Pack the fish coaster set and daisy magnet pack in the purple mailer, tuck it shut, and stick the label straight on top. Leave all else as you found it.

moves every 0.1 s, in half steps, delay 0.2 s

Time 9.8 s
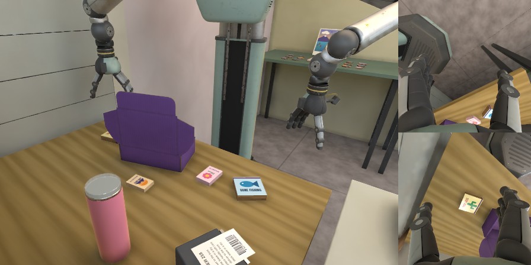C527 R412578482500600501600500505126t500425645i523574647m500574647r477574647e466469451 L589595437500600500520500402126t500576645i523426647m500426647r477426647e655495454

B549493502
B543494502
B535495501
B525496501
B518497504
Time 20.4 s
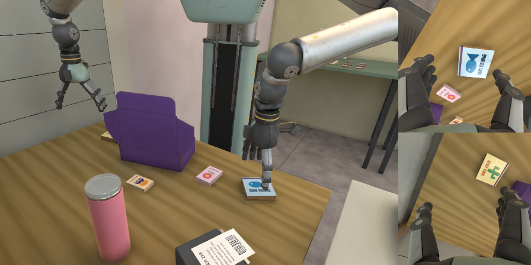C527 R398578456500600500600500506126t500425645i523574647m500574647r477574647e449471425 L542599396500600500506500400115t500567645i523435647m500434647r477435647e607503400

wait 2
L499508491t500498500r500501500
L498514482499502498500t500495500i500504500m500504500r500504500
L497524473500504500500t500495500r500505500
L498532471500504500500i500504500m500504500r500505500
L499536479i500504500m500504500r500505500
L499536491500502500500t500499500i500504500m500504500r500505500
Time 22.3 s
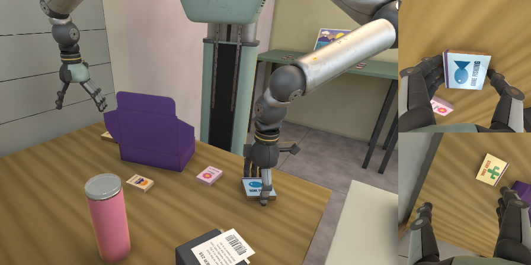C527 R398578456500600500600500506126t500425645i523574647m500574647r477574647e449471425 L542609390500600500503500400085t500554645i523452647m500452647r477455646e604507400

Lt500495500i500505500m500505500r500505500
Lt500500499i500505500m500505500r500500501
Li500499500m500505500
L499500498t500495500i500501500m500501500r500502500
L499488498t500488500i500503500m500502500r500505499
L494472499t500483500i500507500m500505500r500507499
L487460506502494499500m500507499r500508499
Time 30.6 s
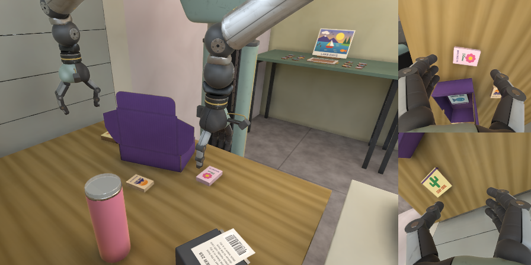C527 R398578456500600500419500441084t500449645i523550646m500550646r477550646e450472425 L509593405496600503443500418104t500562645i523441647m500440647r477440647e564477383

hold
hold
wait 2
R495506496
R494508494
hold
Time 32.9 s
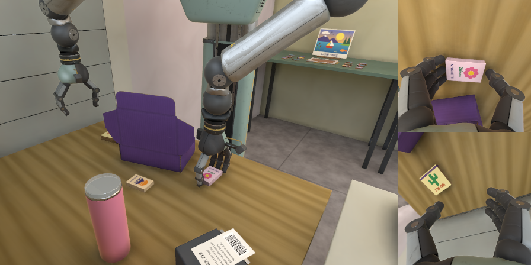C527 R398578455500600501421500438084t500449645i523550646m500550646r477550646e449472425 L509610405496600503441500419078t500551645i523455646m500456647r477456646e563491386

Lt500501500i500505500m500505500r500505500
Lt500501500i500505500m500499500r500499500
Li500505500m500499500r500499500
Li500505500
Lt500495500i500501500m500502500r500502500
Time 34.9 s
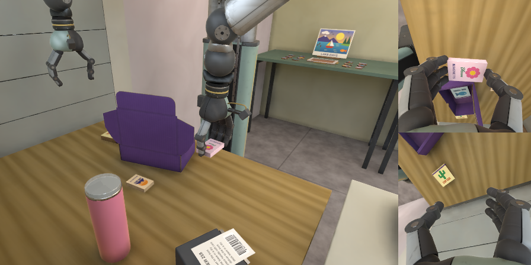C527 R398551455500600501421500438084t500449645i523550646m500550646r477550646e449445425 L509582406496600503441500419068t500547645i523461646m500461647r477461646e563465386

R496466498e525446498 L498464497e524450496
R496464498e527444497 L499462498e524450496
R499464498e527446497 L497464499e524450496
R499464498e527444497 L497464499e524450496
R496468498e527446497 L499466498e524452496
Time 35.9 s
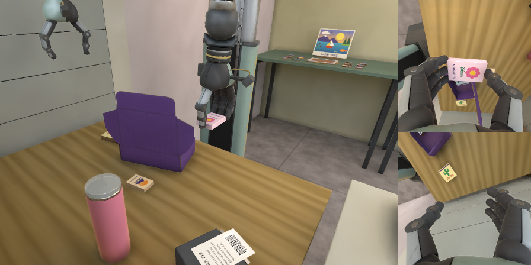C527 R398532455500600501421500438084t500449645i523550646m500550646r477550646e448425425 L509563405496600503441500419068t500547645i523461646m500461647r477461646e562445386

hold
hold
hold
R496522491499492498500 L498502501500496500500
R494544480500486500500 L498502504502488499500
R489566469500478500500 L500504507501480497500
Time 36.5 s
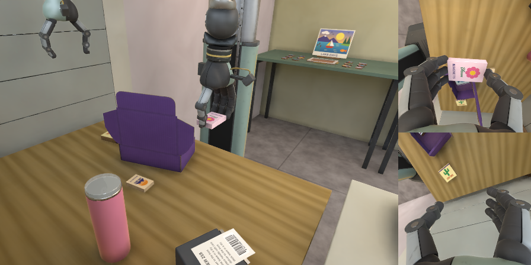C527 R398532455500600501422500438084t500449645i523550646m500550646r477550646e448426425 L509563406496600503441500419068t500547645i523461646m500461647r477461646e563445386

R487584461500472500500 L501504509501472497500
R487594458498468501500e522544505 L500502512499466498500
R488598455498468501500e519544507 L500502514499464498500
R488600455498466501500e515546509 L501504516501462497500
R486600457498466501500e515548512 L502504513501464497500
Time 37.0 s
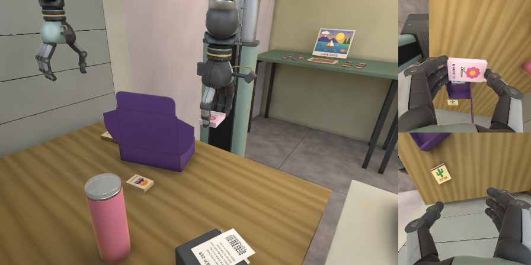C527 R396552446500600500439500421084t500449645i523550646m500550646r477550646e447441427 L509563408496600502462500407068t500547645i523461646m500461647r477461646e564448387

R487602454498466501500e511548514 L500504514499464498500
R487600454499466503500 L499506517499462498500
R486594457499468503500 L495508518502464499500
R487588458498472501500e512554526 L491512520502464499500
R490572466500478500500e513542520 L486516523499462498500
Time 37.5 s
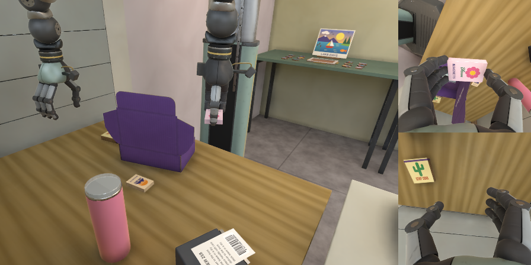C527 R393576436499600500464500407084t500449645i523550646m500550646r477550646e443455433 L510563413497600500493500400068t500547645i523461646m500461647r477461646e566452388

R494552476500482500500 L480520525499462498500
R493530486498482501500 L478526529499464498500
R497514492497476499500 L474528529499464498500
R497506495500466500500 L469530530500464500500
R497506495502456499500e552508495 L466532532500462500500e489528517
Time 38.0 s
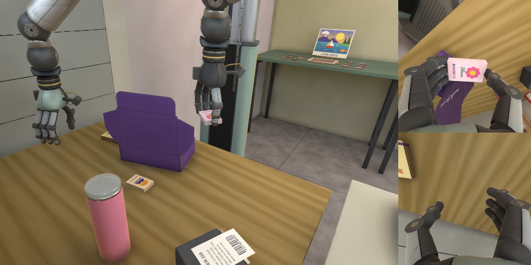C527 R392591429498600499487499401084t500449645i523550646m500550646r477550646e439469441 L506568420497600499531500405068t500547645i523461646m500461647r477461646e561461393

R496506493500444500500e563524505 L461532528497462499500
R495506496500434500500e565532512 L457530526497464499500
R494506494500434500500e565538520 L457528521500466500500
R494506494501438502500e567552533 L457526518500468500500
R493506493501440502500e566562550 L455524515500470500500
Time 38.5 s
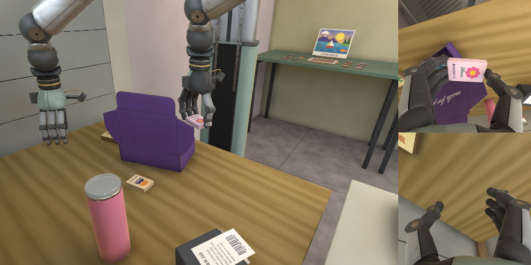C527 R392591429499600499537500407084t500449645i523550646m500550646r477550646e446478447 L496576428498600497562499422068t500547645i523461646m500461647r477461646e552470401

R496506491500438500500e558564563 L451522513498470501500
R496506491500436500500e549562571 L447522511498468501500
R496506491501434502500e540558579 L443522511498466501500
R497506492501428502500e532556586 L438524512498464501500
R498506494500426500500e523550587 L437528510498464501500
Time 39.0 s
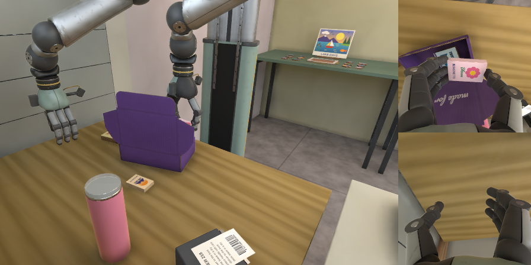C527 R391591429499600499582501443084t500449645i523550646m500550646r477550646e451494464 L484581433498600496583499444068t500547645i523461646m500461647r477461646e541477409

R498508497500428500500 L445538507500468500500
R496508498501428502500 L462554503500478500500
R496506498501428502500 L479566501498490501500
R497506499502428499500 L490566499
R497506499502434499500 L494558499
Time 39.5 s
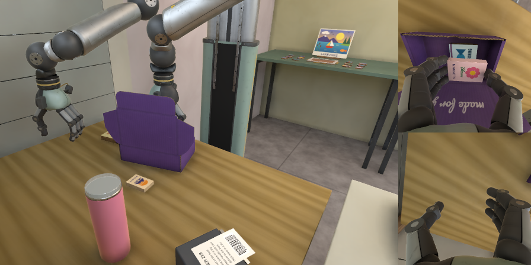C527 R392591428498600499600502500084t500449645i523550646m500550646r477550646e450501479 L472589435499600496595500468068t500547645i523461646m500461647r477461646e531481420

R494508499500444500500 L494548499
R493508500500452500500 L496540498
R493506497500466500500 L494530499
R493506497500478500500 L495522496
L495514496
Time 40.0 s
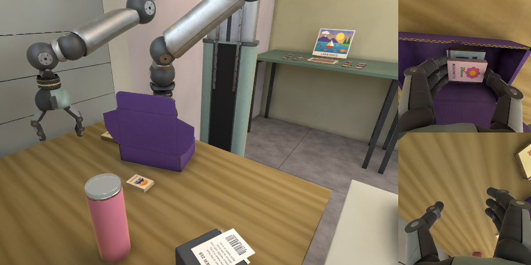C527 R392591429499600500583501556084t500449645i523550646m500550646r477550646e446504490 L471602436499600495595500469068t500547645i523461646m500461647r477461646e527485429

R494506499
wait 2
R494506499500500500500 L494508499
hold
L494510499
L493510500
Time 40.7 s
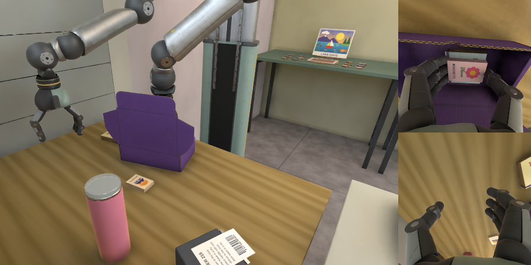C527 R392591429499600499577501564084t500449645i523550646m500550646r477550646e444504492 L471604435498600495595500469068t500547645i523461646m500461647r477462646e526486431

hold
hold
hold
R499504498500498500500t500498500i500502500m500502500r500502500 Lt500492500i500504500m500503500r500503500
R502502499498496501500 Lt500499500i500501500m500501500r500501500
R510500501498492501500 Lt500501500i500499500m500499500r500499500
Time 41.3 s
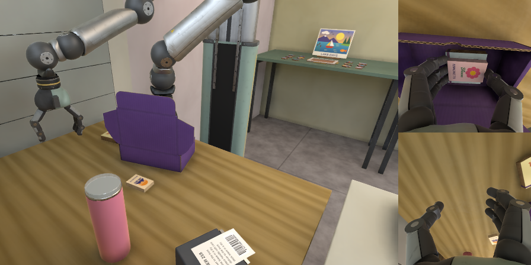C527 R392591429499600499577501564084t500448645i523550646m500550646r477550646e445504492 L471604435498600495595500469068t500547645i523461646m500461646r477462646e526486431

R514496500498490501500e522512545
R521492503498486501500e522512552 Lt500501500i500499500m500499500r500499500
R522490505497482499500e526512555 L496506498i500499500m500498500r500498500
R529488505496480501500e530510554 L496492498t500504500i500496500m500496500r500496500
R529486505496480501500e532508553 L496474498t500508500i500489500m500489500r500489500
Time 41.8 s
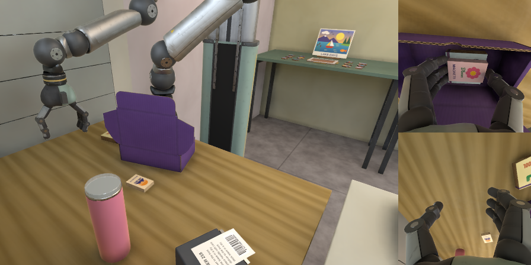C527 R398588429498600497569504572087t500447645i523551646m500551646r477551646e447506499 L471604436498600495595500469073t500550645i523460646m500460646r477460646e526486431

R534484504496480501500e531506551 L496450498t500507500i500489500m500489500r500489500
R532486505497480502500e528506551 L501434494502502499500t500503500
R532486505497478502500e527504549 L517436489503514498500
R534484504497478502500e525504546 L534450483505528497500t500498500e555468426
R533484503497480502500e522502545 L545468481505536497500
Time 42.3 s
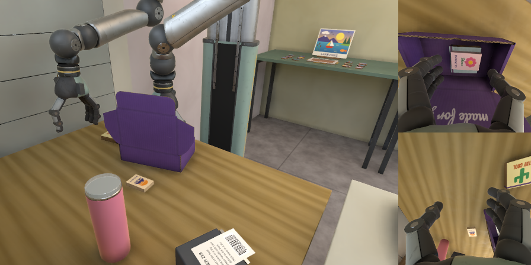C527 R407582431497600492554508584087t500447645i523551646m500551646r477551646e451507509 L473589435498600496594500465090t500556645i523449646m500448647r477449646e533482419

R534486504497480502500e521500543 L549478480505538497500
R529488505496480501500e517500541 L547480481507536496500
R527488504496482501500e514500536 L545480478507536496500
R521490503498486501500e514500532 L542480473506536498500
R517492501498488501500e514498529 L540478467506538498500
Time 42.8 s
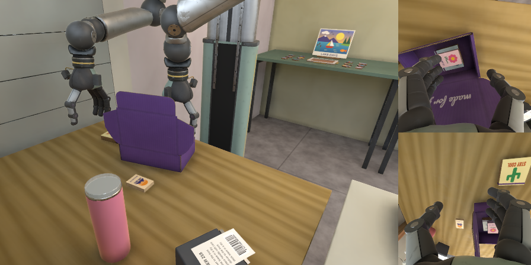C527 R416577433496599488537513592087t500447645i523551646m500551646r477551646e452507516 L486581430500600501576500435089t500554645i523448646m500448646r477448646e543474406

R513498501498490501500e512498526 L534476461506538498500
R507500500e510500520 L528474455506536498500
R502502499500498500500 L522472450506536498500
L516472447507536500500
L511478450507536500500
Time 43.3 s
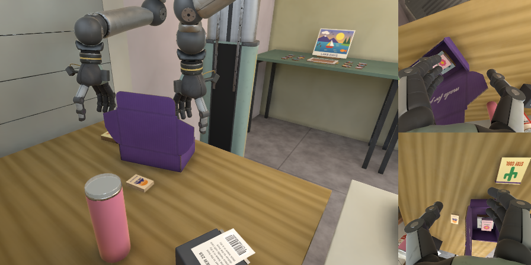C527 R419574433495599486530514594087t500447645i523551646m500551646r477551646e452507519 L496573419502600505549504413089t500554645i523448646m500448646r477448646e551464396

L506482458506536501500
L504488466506536501500
L501492476506536501500
L499496484507538503500
L498500489507536503500
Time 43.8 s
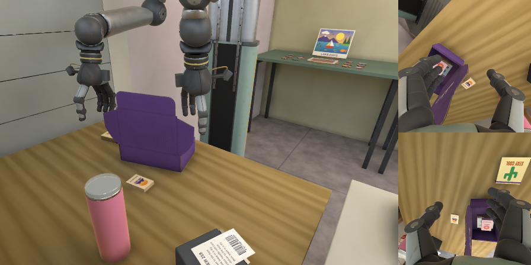C527 R420574433495599486530514594087t500447645i523551646m500551646r477551646e452507519 L499567409503599510520509402089t500554645i523448646m500448646r477448646e553457392

L498500489507536503500
L497502492507536503500
L497502492507534503500
L497502492507532503500
L498502494504524502500
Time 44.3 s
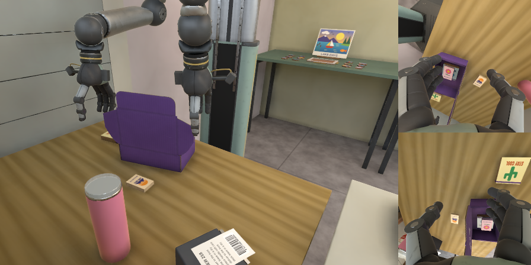C527 R420574433495599486530514594087t500447645i523551646m500551646r477551646e452507519 L499566407505599515483516403089t500554645i523448646m500448646r477448646e551453391

L498504497503516501500
hold
hold
hold
hold
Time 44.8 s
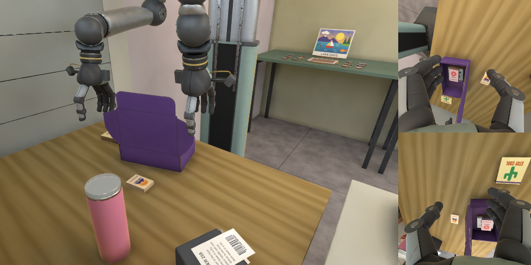C527 R420574433495599486530514594087t500447645i523551646m500551646r477551646e452507519 L499566407506598517470518406089t500554645i523448646m500448646r477448646e549452391

hold
L498504497
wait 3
Re504498514
Re487496513
R496506498e472496511
Re464494511
Re462492511
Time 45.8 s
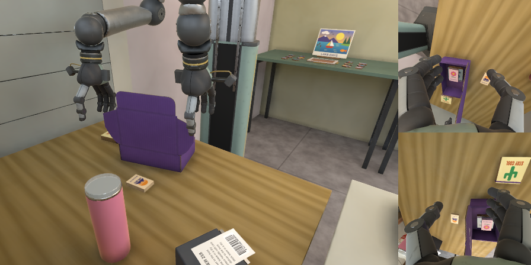C527 R420574433495599486530514594087t500447645i523551646m500551646r477551646e449507519 L499566407506598517470518406089t500554645i523448646m500448646r477448646e549452391

Re458490508
R501506497e454488506
Re451484506
Re447480503
R501508497501498497500t500505500i500496500m500496500r500496500e459484503 L496506498t500496500i500504500m500504500r500504500
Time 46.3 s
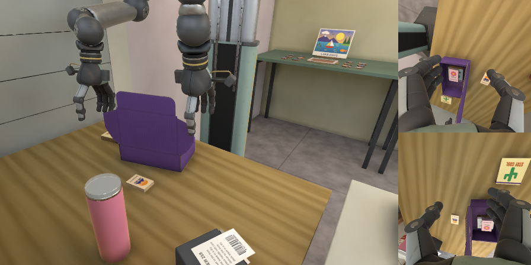C527 R419574433495599486530514594087t500447645i523551646m500551646r477551646e433503519 L499566407506598517470518406089t500554645i523448646m500448646r477448646e549452391

R502508499t500506500i500494500m500494500r500494500e489496505 Lt500494500i500506500m500505500r500506500
R503508498e507504507 L496508498m500505500
R505508497i500494500m500494500r500494500 L494508499i500506500m500505500r500506500
R504508495i500494500m500494500r500494500 L494510499t500498500i500506500m500505500r500506500
R504508495i500495500m500495500r500495500 L492512498t500498500i500505500m500505500r500505500
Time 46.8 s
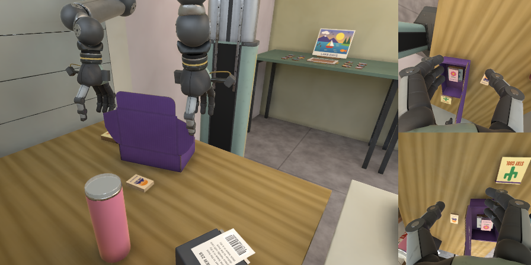C527 R420575433496599486530514594077t500452645i523546646m500546646r477546646e423500519 L499566407506598517470518406079t500549645i523454646m500453646r477454646e549453391

R505508497t500503500i500495500m500495500r500495500 L492514498t500497500i500505500m500505500r500505500
R508508497t500504500i500495500m500495500r500495500 L493514500t500496500i500505500m500505500r500505500
R509508496t500504500i500495500m500495500r500495500 L493514500t500496500i500505500m500505500r500505500
R508508495t500505500i500495500m500495500r500495500 L493514500t500495500i500505500m500505500r500505500
R508508495t500505500i500495500m500495500r500495500 L493514500t500495500i500505500m500505500r500505500
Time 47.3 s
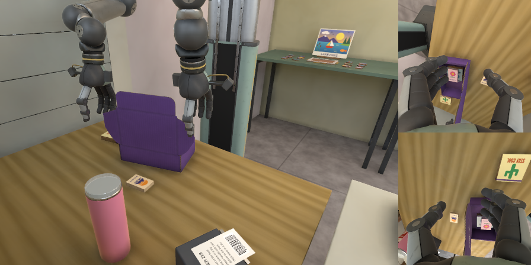C527 R422575433496599487530514594066t500455645i523538646m500538646r477538646e424500518 L498568407506598517470518406069t500546645i523461646m500460646r477461646e547454392

R508510495t500505500i500495500m500495500r500495500 L492514498t500495500i500505500m500505500r500505500
R508510495t500505500i500495500m500495500r500495500 L492514498t500495500i500505500m500505500r500505500
R508508495t500505500i500495500m500495500r500495500 L493514500t500495500i500505500m500505500r500505500
R508508495t500505500i500495500m500495500r500495500 L493514500t500495500i500505500m500505500r500505500
R508508495t500505500i500495500m500495500r500495500 L493514500t500495500i500505500m500505500r500505500
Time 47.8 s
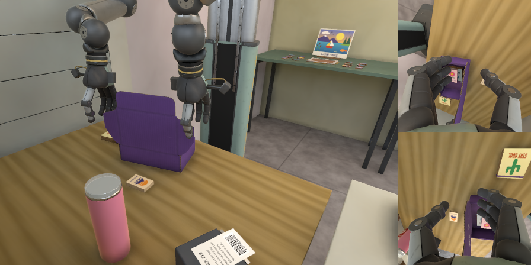C527 R425576432496599487530514594053t500461645i523531646m500531646r477531646e424500518 L496571408506598517470518406055t500540645i523468646m500467647r477468646e545456394

R508508495t500505500i500495500m500495500r500495500 L493514500t500495500i500505500m500505500r500505500
R508508495t500505500i500495500m500495500r500495500 L492514498t500495500i500505500m500505500r500505500
R509510496t500505500i500495500m500495500r500495500 L492514498t500495500i500504500m500505500r500504500
R508510497t500505500i500495500m500495500r500495500 L493514500t500495500i500504500m500505500r500504500
R507508496t500506500i500496500m500496500r500496500 L493514500t500495500i500504500m500505500r500504500
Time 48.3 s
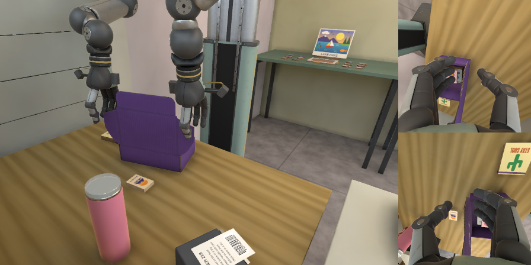C527 R428576431496599487530514594039t500468645i523524646m500524646r477524646e425501517 L495573408506598517470518406041t500533645i523476646m500474647r477476646e544458395

R507508496t500506500i500495500m500495500r500495500 L493514500t500495500i500504500m500505500r500504500
R507508496t500506500i500496500m500496500r500496500 L492512498t500495500i500504500m500505500r500504500
R505508497t500506500i500496500m500496500r500496500 L492510498t500495500i500504500m500505500r500504500
R503506498t500506500i500495500m500495500r500495500 L494510499t500495500i500504500m500505500r500504500
R503506498t500506500 L496510498t500495500i500504500m500505500r500504500
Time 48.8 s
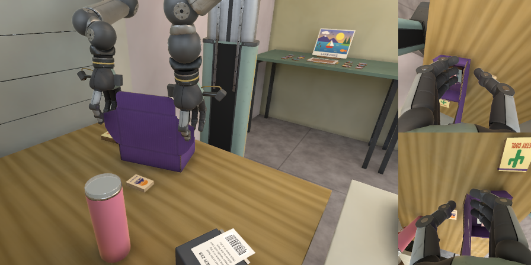C527 R430577430496599487530514594025t500475645i523518646m500518646r477518646e425501516 L494576409506598517470518406027t500526645i523481646m500482647r477481646e542459396

Rt500506500i500495500m500495500r500495500 Lt500495500i500504500m500505500r500504500
Rt500506500i500495500m500495500r500495500 L496506498t500495500i500504500m500505500r500504500
Rt500506500i500495500m500495500r500495500 Lt500495500i500504500m500505500r500504500
Rt500506500i500495500m500495500r500495500 Lt500495500i500505500m500505500r500505500
Rt500506500i500495500m500495500r500495500 Lt500495500i500505500m500505500r500505500
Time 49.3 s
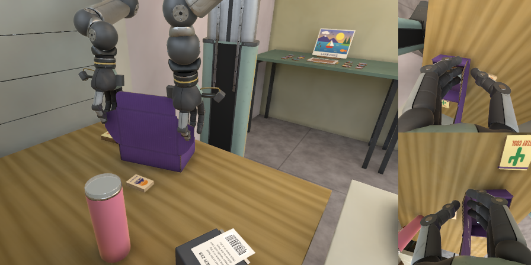C527 R430577430496599487530514594010t500484645i523511647m500511647r477511647e426501516 L493576409506598517470518406013t500520645i523487646m500489647r477487646e542460397

Rt500506500i500495500m500495500r500495500 Lt500495500i500505500m500505500r500505500
R499506498502504499500t500506500 L496506498500498500500t500495500i500505500r500505500
R500508500502508499500t500503498i500499499m500498499r500498499 L497506499502494499500t500495500i500504500r500504500
R501508502503516498500t500506497i500499499m500496498r500496498 L498504501504486499500t500495500
R502508506507526496500t500510495i500497498m500494497r500494497e553518501 L501504504506474498500t500498499m500503499
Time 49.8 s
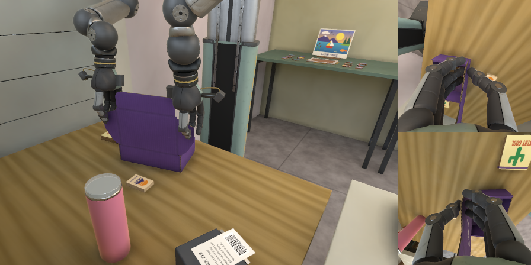C527 R430577430496599487532514594000t500489646i523504647m500507647r477507647e427501516 L493576409505598517471518406001t500513645i523494647m500495647r477494647e542460397

R502506506508532497500t500510495e564520496 L500506507508468497500t500494497i500502499m500505498r500503498
R504506507508532497500t500511495i500496499m500493497r500493497 L500506507509466499500t500490495i500504498m500507497r500506497
R503506505508534495500 L498506508509466499500
R503506505508534495500r500492497 L497506509509468499500t500490496i500503499m500507497r500508497
R504506507507534496500 L497504509509466499500i500502499e553500487
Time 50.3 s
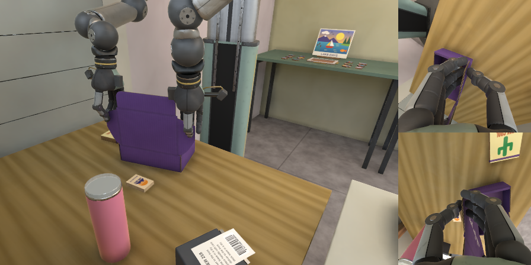C527 R432577432496600493552508585000t500490645i523501645m500506647r477507647e435504514 L494576411501597523494523403000t500512645i523497646m500495647r477493647e547462396

R506506506506534494500 L495504508508466502500
R506506506507534493500 L495504508508466502500
R508506505507534493500 L495506508508466502500
R508506505506534494500 L495506508508466502500
R507506503505534492500 L495504508508466502500
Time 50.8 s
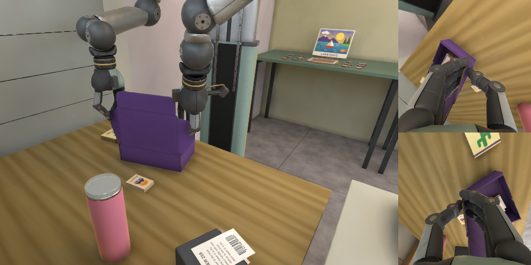C527 R434577434502600501579498562000t500490645i523500645m500506647r477507647e451508508 L494576414491595530527531409000t500511645i523500644m500495647r477493647e556466396

R508506505505534492500 L494506509508466505500
R509506503502534492500 L494506509506466506500
R509508503500532493500 L495506510505466504500
R508508505500534493500 L493506512503466505500
R509506503497534492500 L492506510503468508500
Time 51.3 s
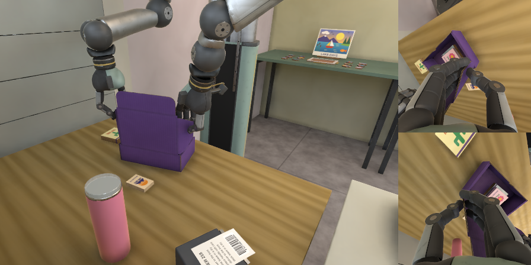C527 R436577436510599502594490534000t500491645i523500645m500506647r477507647e461508506 L493576417478592531552538424000t500511645i523500644m500495647r477493647e567470398

R509508503497534492500 L493508512501468509500
R508508505495532492500 L493508512501466509500
R509508503492532491500 L492508513499466510500
R510510505492532491500t500509496r500492496 L492510513498468511500e572510522
R510510505492532491500 L492510513498468511500e569510525
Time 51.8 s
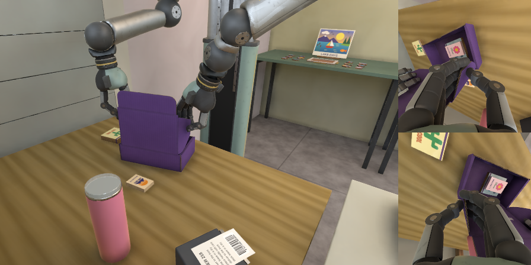C527 R440577437517598495598483504000t500491644i523500645m500506647r477506647e470507508 L491577420462590523570544444000t500511644i523500644m500495647r477494647e580476403

R509510506489532490500e535494539 L492510513497468514500e568514532
R509512506487530492500e523494554 L493512512494470516500e569516536
R508514509484526494500e517494570 L494514513488472515500t500492497m500509496r500508496
R511516510480522494500e521490584 L496516517485476514500
R510520515475516498500 L499520517481484515500
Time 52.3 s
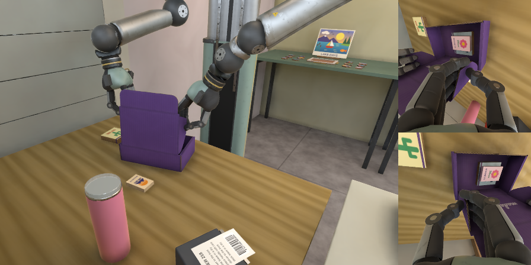C527 R443579439521596481595475480000t500492644i523500645m500507647r477506647e473506513 L489578423448585509577551462000t500510644i523500644m500494648r477494647e589480409

R508522519469506504500 L503524519473494513500
R506528520467500507500t500507497m500491496 L507528522467500512500
R505530518466496510500 L508530519466502510500
R505532518465496513500 L508532519465502509500
R504532517465498513500 L505532516465502509500
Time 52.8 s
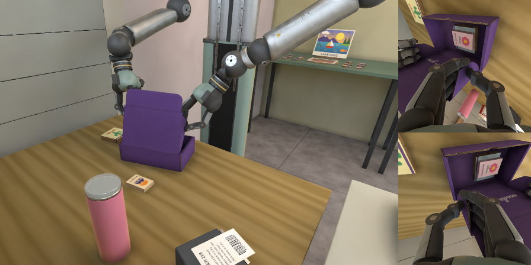C527 R446583443517587454593470477000t500492644i523500645m500507647r477505646e476502537 L490582429437576483574552459000t500510644i523500644m500494648r477494647e595489422

R504534517467498512500 L505534516463502510500t500493497m500511495r500509496
R503536515467498512500 L504534514463502510500e488532551
R500534512472498511500 L503532512469502508500
R500524507479498509500 L500522507478502507500
R499516503489500505500 L499514503488502503500
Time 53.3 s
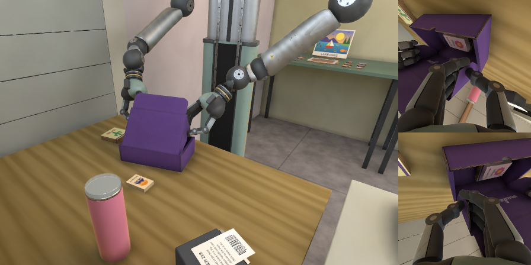C527 R447590448508570430596475487000t500492644i523500645m500507647r477505646e477499545 L491589433431562462570543443000t500510644i523500644m500494648r477493647e589498435

hold
hold
hold
Lt500497499m500506498r500505498
L498504501t500501500m500501500r500501500
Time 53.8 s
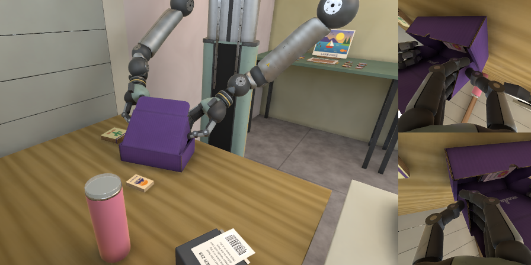C527 R447591448506566425597478489000t500492644i523500645m500507647r477506646e477499545 L492591434430557458568539439000t500510644i523500644m500494648r477493647e588500437

L500504500i500499500m500499500r500499500
L500502500
L498502501t500501500i500498500m500499499r500499499
Rt500506498m500490496 L498502504i500498500m500499499
L503496515t500505499i500494500m500495499r500495499
L507490529499500498500t500510500i500487502m500489499r500490499
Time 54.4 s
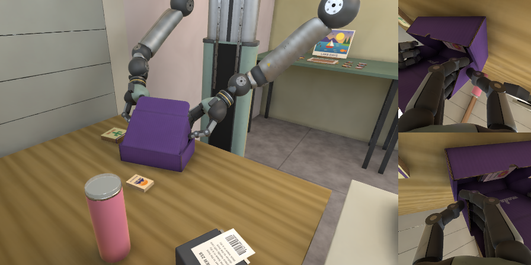C527 R447591448506566425597478489000t500492644i523500645m500507647r477506646e477499545 L492591434429557458568540439003t500512645i523499644m500492648r477491648e588499437

L512482545t500514500i500483502m500488500r500488500
L522476552499500496500t500513501i500483502m500488500r500489500
L541472538497504492500t500512500i500485501m500489500r500490500
L552472514495510489500t500511501i500486501m500489500r500489500e560468475
L528474499495518484500t500512500i500487500m500489500r500489500
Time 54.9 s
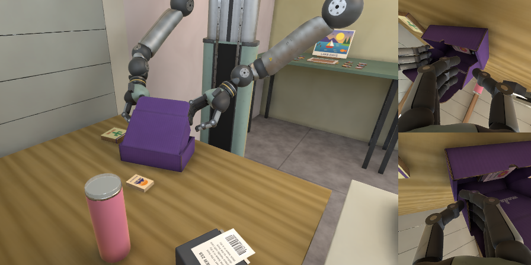C527 R447591448506566425597478489000t500491644i523500645m500507647r477506646e477499545 L499584445431559458569536438033t500527645i523478646m500477647r477477647e595499440

R499508498 L498478497493526478500t500512500i500488500m500488500r500488500
L482480498492530477500t500512500i500488500m500488500r500488500
L480480499493530478500t500510500i500491500m500490500r500491500
L480480499493530478500t500505500i500494500r500494500
L482480498493532478500
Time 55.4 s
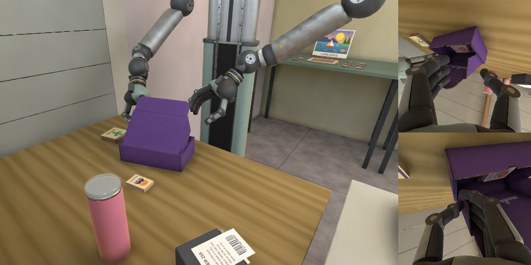C527 R447591448506566425597478489000t500491644i523500645m500507647r477505646e477499545 L501577445435569469558520421066t500543645i523460647m500460647r477460647e599491428

L482478498495532482500t500499500
L481478496496534483500e503460450
L478476493496534483500
L477476491496534483500
L474474493496536483500
